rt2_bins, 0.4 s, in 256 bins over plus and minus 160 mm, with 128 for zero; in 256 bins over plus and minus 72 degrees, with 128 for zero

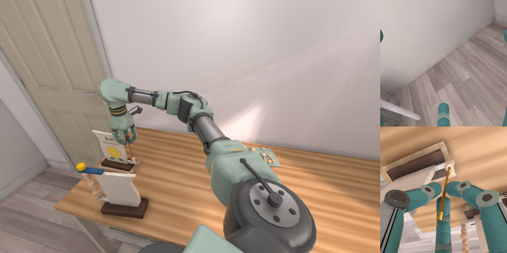R 588 -340 968, 10 -6 -99, -85 52 -12, 9, tips 0 -12 148, 11 6 148, -12 6 147. L 379 488 1233, 97 4 -25, 6 -100 4, 142, tips 0 82 147, 71 -41 147, -71 -41 147. Base. Head -56 33. Camera 74 -73 1372, 47 -70 -54, -83 -56 0

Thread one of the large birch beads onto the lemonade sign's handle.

0 128 128 128 128 128 128 195 128 120 127 134 132 127 122 131 127 128 128 128 128 128 128 0 128 128 128 128 128 128 128 128 128 128 128 128 128 128
